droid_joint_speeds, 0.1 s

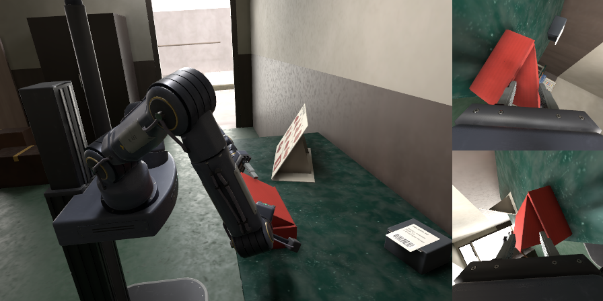R joints 36 47 -4 103 57 60 -54, 442 -232 141, 30 85 -43, -34 -32 -88, 50. L joints 57 77 47 115 39 5 -42, 450 46 114, 37 -85 -38, 42 -21 88, 47. Torso joints 573. Base. Camera 301 -893 622, 6 93 -37, 99 -9 -6

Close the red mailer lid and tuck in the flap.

[-0.29, -0.42, -0.12, -0.09, -0.85, 0.17, -0.22, 0.50, 0.00, 0.00, 0.00, 0.00, 0.00, 0.00, 0.00, 0.57, 0.000, 0.000, 0.000, 0.00]
